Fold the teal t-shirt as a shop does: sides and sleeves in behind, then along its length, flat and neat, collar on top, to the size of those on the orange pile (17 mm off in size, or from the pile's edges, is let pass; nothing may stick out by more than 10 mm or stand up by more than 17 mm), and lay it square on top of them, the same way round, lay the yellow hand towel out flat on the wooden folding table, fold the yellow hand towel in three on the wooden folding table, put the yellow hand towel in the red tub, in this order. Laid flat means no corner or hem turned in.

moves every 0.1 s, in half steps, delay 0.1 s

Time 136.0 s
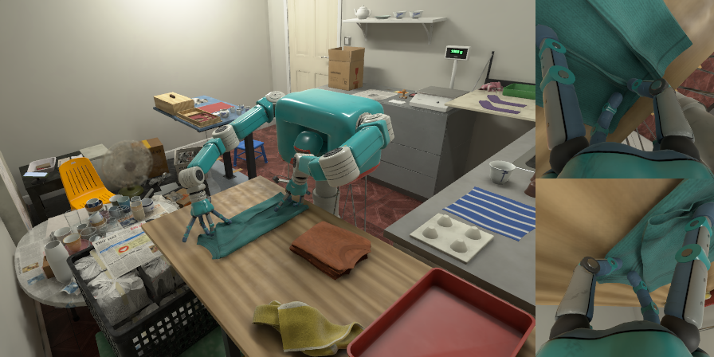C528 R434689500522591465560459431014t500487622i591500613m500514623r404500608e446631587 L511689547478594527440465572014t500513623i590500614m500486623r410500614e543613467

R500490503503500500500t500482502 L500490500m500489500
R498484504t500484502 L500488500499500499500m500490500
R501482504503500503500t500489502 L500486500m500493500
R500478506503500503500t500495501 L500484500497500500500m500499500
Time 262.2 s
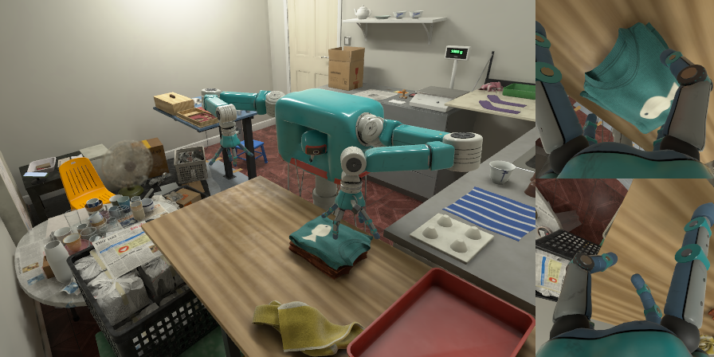C528 R451657586500600500542500409029t500478624i590500614m500521623r404500609e424605654 L549660460495599486428487432120t500561623i596500609m500427623r408500612e625605463

L503456536472502495500
L503464532474502495500
L499472530478502494500e453544477
L500480522484502496500e455568477
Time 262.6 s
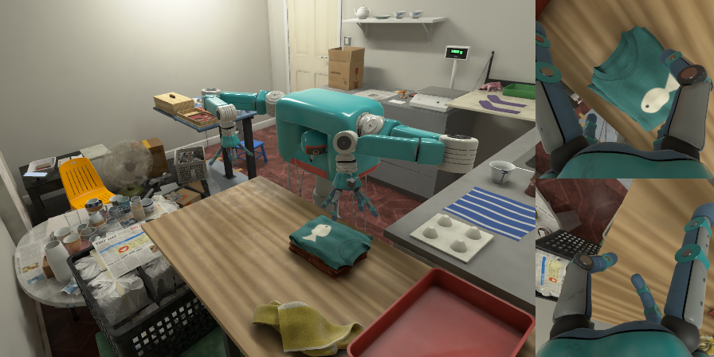C528 R451657586500600500542500409029t500478624i590500614m500521623r404500609e424605654 L549651466498594466426476437120t500561623i596500609m500427623r408500612e620605460

L502492510494500498500e478550488
hold
hold
hold
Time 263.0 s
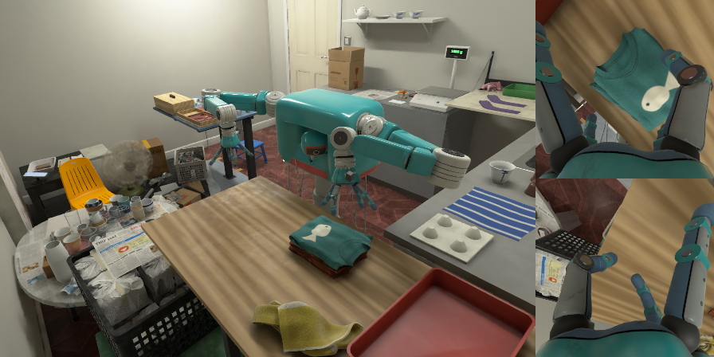C528 R451657586500600500542500409029t500478624i590500614m500521623r404500609e424605654 L550650468499593462426474438120t500561623i596500609m500427623r408500612e614614457

L502502502504502504500e504538502
L508508502508500508500e512576506
L516514502512498512500e522586516
L518518504514498514500e539560523
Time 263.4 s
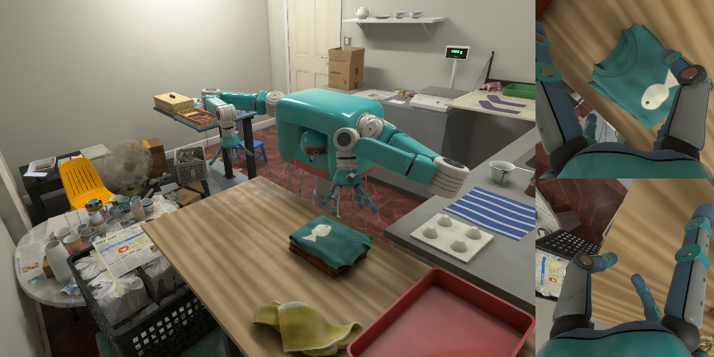C528 R451657586500600500542500409029t500478624i590500614m500521623r404500609e424605654 L551652469494594467428473436120t500561623i596500609m500427623r408500612e616626459

L518524506516500516500e577480532
L516528508518500516500e591442536
L514528508520500518500e575468538
L508532504520500520500e557524537
